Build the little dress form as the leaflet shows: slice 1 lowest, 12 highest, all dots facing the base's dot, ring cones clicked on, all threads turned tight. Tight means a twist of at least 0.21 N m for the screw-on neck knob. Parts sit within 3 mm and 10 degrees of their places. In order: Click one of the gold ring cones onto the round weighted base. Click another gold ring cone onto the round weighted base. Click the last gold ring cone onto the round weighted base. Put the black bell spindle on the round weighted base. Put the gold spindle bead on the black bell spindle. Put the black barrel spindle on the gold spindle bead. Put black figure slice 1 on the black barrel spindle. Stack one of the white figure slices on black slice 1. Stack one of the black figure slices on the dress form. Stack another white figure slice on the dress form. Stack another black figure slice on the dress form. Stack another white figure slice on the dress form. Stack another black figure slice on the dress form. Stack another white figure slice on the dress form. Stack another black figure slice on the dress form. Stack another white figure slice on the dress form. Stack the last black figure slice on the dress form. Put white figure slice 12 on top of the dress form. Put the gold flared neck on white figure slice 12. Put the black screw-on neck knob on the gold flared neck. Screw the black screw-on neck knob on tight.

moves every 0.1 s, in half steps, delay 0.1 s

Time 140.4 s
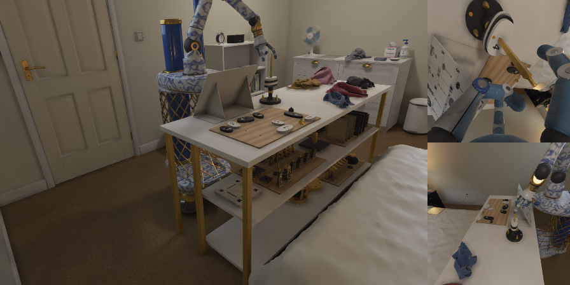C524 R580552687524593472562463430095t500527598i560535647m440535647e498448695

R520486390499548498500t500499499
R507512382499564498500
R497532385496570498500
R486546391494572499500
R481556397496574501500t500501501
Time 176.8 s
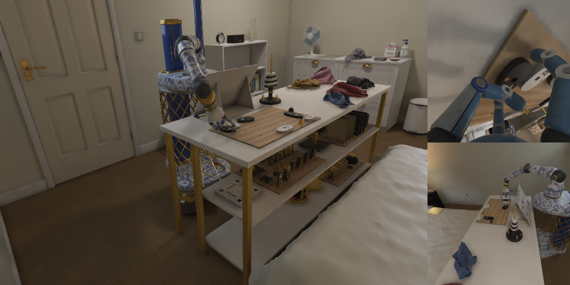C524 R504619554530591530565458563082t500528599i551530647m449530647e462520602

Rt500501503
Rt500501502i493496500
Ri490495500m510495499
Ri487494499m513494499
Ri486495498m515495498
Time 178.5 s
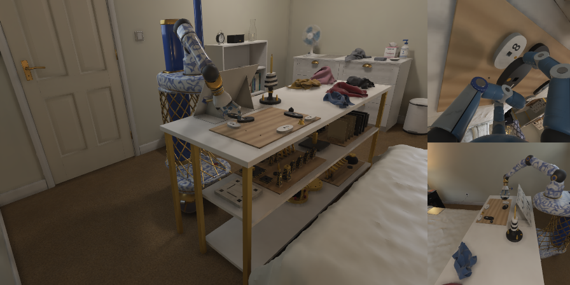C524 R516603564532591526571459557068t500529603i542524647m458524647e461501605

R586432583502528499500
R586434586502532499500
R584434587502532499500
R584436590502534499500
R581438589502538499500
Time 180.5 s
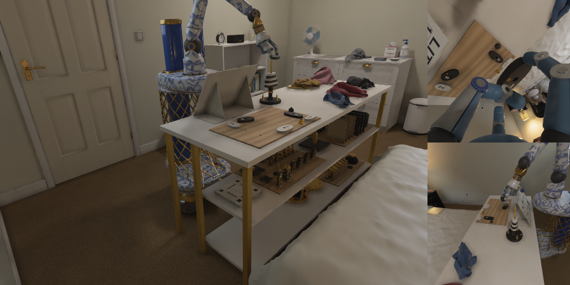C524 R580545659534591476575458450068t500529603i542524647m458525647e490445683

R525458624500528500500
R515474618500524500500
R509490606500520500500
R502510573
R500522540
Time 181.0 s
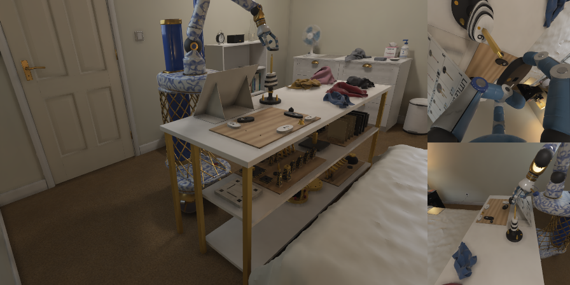C524 R584537688528590468563457435068t500529603i542524647m458525647e494446691

R496518515
R498506504
R500500500502502499500
hold
hold
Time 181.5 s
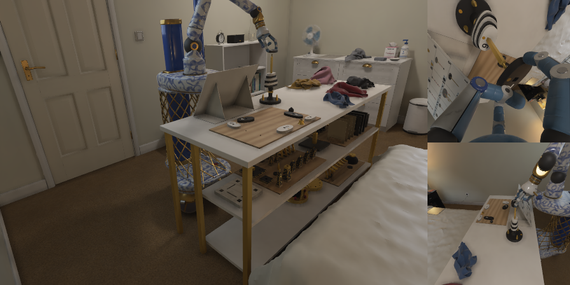C524 R584540691528591468562458434068t500529603i542524647m458525647e496447693

hold
R498502501497498500500
R497506502495498496500
R495508504495500494500
R495506504495500494500
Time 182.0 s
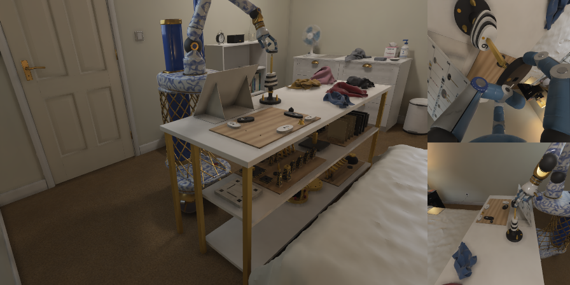C524 R584541691530589467562455435068t500529603i542524647m458525647e495447693

R495506504495498494500
R495506504495498494500
R497508502
R499510498
R500512497
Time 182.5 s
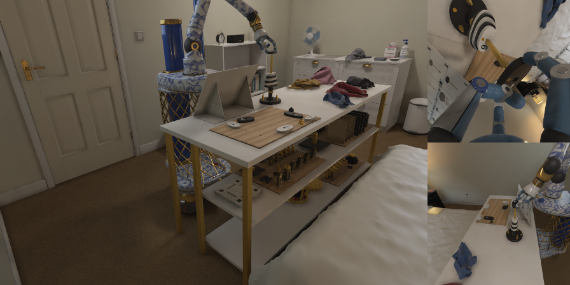C524 R583543692534587464560450437068t500529603i542524647m458525647e494447694

R499512498
R498512501
R500510500
R500512500
R500512500
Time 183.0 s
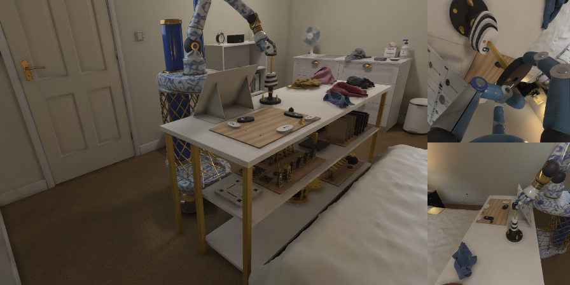C524 R583546692534587464560450437068t500529603i542524647m458525647e496447695

R500512500
R500510500
R500510500
R500510500
hold
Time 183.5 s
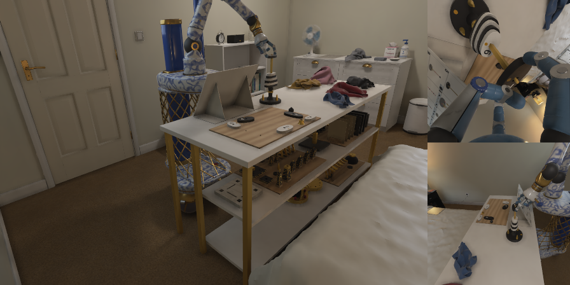C524 R583549692534587464560450437068t500529603i542524647m458524647e497448696

hold
hold
hold
R500512500
R500528500
R500552500
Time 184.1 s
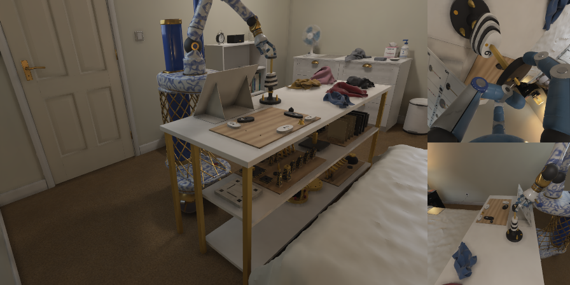C524 R583550692534587464560450437068t500529603i542524647m458524647e498448696

R499568498
R499578498
R500576500
R499560498
R499540498
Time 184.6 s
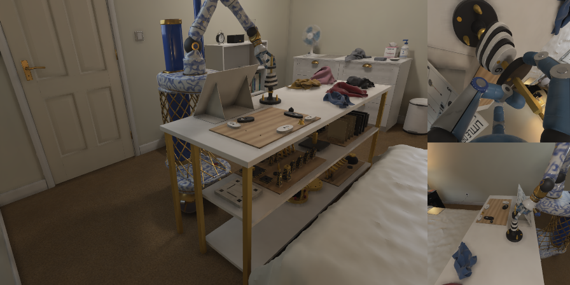C524 R583567692534587464560450438068t500529603i542524647m458524647e507454701

R499520498
hold
hold
hold
Ri510506500m490506500
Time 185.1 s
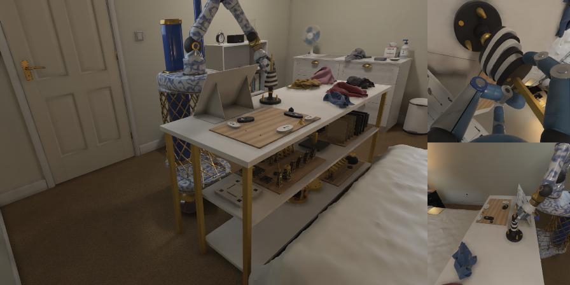C524 R583573692534587464560450438068t500529603i543524647m458525647e510456703

Ri513508499m487508499
Ri513508499m487508499
Ri512507499m488507499
Ri506503500m494503500
Ri501501500m498500500
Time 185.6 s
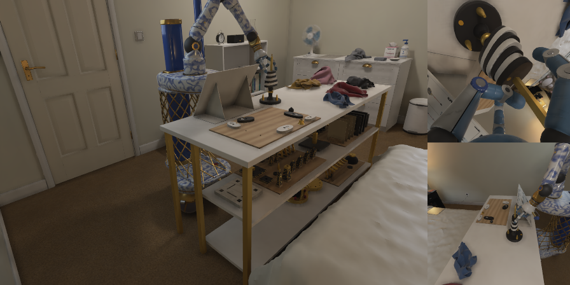C524 R583573692534587464560450438089t500529603i556532646m445532647e510456703

hold
Rt500499497i498499500
Rt500499498
hold
Rt500499497
Rt500499498
R498496501t500500499
R492482509
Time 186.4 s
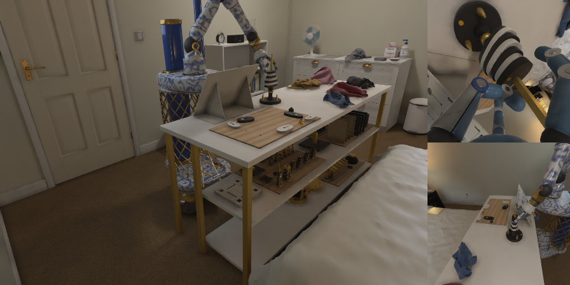C524 R583573692534587464560450438090t500527599i557533646m443533647e510456703

R485462516
R487428510t500500501
R497400492500504500500
R509390458501514502500t500499498
R516400428502526503500
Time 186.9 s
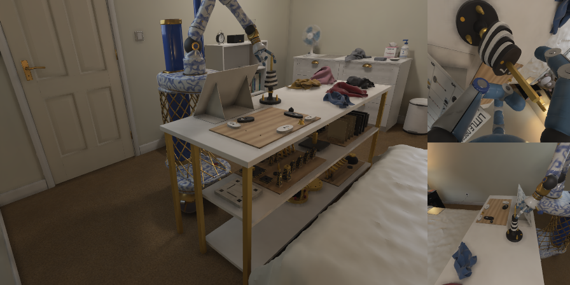C524 R581559693534587464559450437090t500527600i557533646m443533647e501450698

R508428397502538503500
R491456377502548503500t500499498
R467486372504556502500t500500499
R450508373504558502500
R438524379504560502500
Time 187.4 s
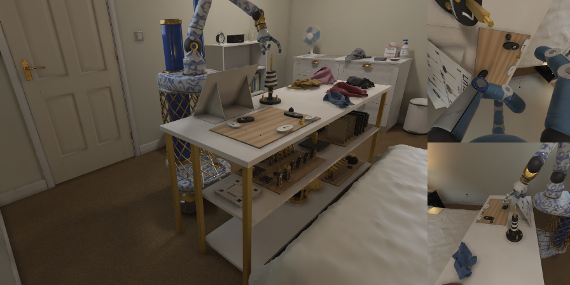C524 R579543667518589457535454418089t500526596i557533646m443533647e497447690

R433534383505560504500t500500501
R431544387506558501500
R430548390504558499500t500500502
R429552391504556499500t500501502
R431556394504554499500t500501502
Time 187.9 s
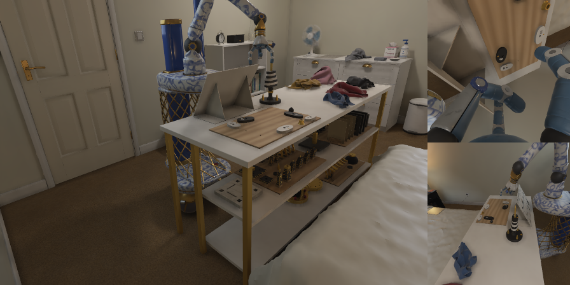C524 R561553637494591459488458410090t500527598i557533646m443533647e501449683

R431560394504552499500
R433562393503550498500t500499498
R434566395503548498500
R435570396503546498500
R440576400502542496500t500500499
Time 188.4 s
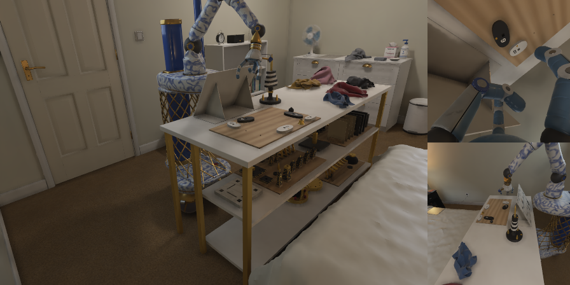C524 R543569609478593469448462423090t500527598i557533646m443533647e512457670

R443580403502538496500
R448588407502532496500
R453596413500528497500
R464602427499520496500t500500501
R477600445499512496500
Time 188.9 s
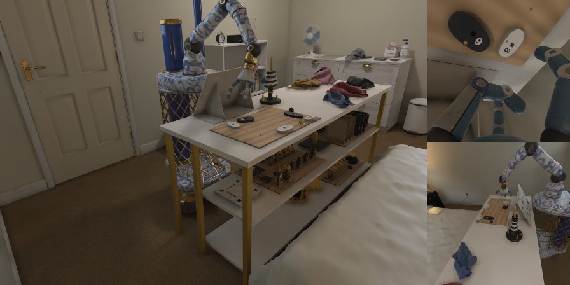C524 R529591585471594480425465444090t500527597i557533646m443533647e521474648

R488584467499506498500t500500502
R497562482t500501502
R502532493t500501502
R502512499
Rt500499498
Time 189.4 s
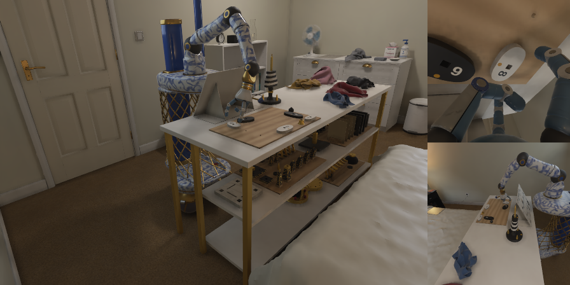C524 R525610576470594482421465449090t500527599i557533646m443533647e525489637

Rt500499498
Rt500499498
Rt500499498
R500506500t500500499
R500522500
R500534500t500500501
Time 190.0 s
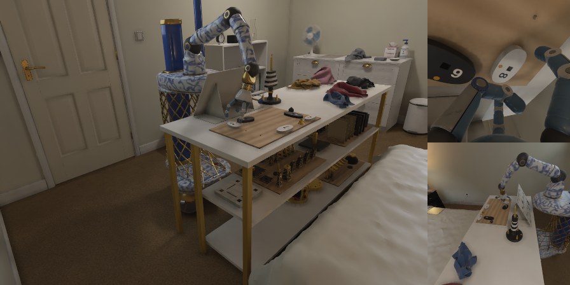C524 R525611576471594482421465449089t500527597i557533646m443533647e525490637

R500538500t500500501
R498530501t500500501
R500514500t500501501
Rt500501502
hold
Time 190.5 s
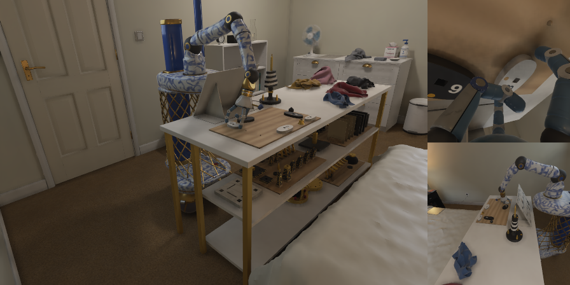C524 R525618576471594482421465449090t500527598i557533646m443533647e526495635

hold
R500500500t500499498i488493501m511494501
hold
Rm510494500
Rt500499498i493496499m508496499
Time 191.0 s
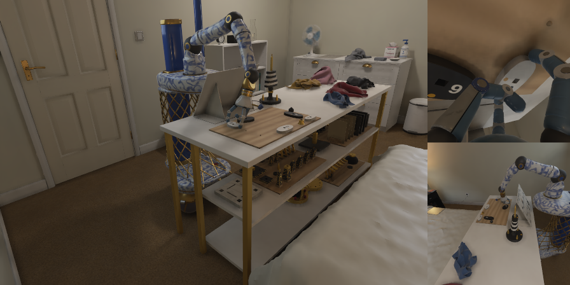C524 R525618576471594482421465449078t500527598i549528647m450528647e526495635

Rt500500499i491495499m510495499
Ri488495499m513495499
Rt500500501i485495499m515495499
Ri485496499m516497499
Rt500500501i484497499m516498499
Rt500501502i483499499m517499499
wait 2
R501478502
R504456509
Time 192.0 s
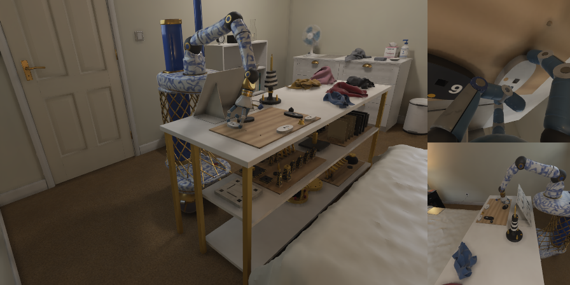C524 R525618576471594482421466449076t500528599i548527647m452527647e526495635

R518436534500494500500
R531426559500486500500
R545420581500478500500
R552420591500472500500
R557422597501466502500
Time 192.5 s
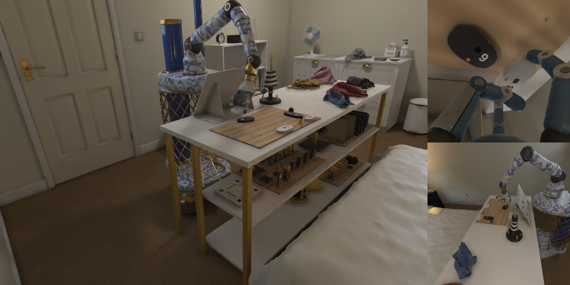C524 R533600589474594478427466440076t500528599i548527647m452527647e526481647

R557424600501460502500
R557424600501456502500
R557424600501454502500
R557426600501452502500
R556426598501448502500
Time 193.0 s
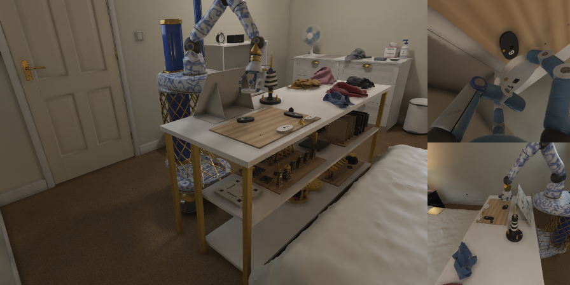C524 R548580614484594470454466418076t500528599i548527647m452527647e520463669

R556426598501444502500
R556426598501444502500
R554426599501442502500
R552426601500440500500
R549426603500442500500
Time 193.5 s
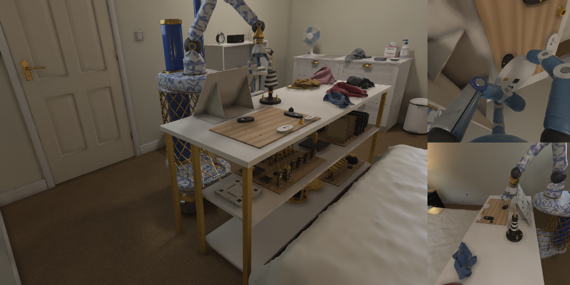C524 R562561640500594466501466406076t500528599i548527647m452527647e505451682

R548428604501444502500
R544430607501446502500
R540432607501450502500
R538436611502454499500
R536444613502458499500
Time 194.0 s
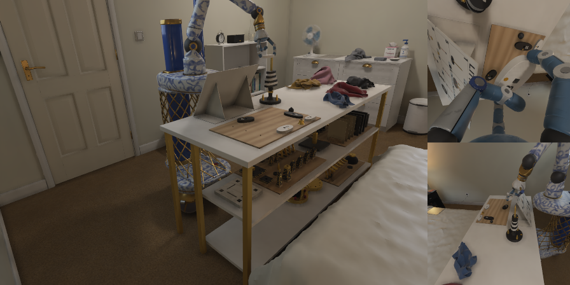C524 R574543668515594470545466417076t500528599i548527647m452527647e493446687

R536464608501464502500
R534486597501472502500
R527510567502484499500
R516524535502492499500
R507520512
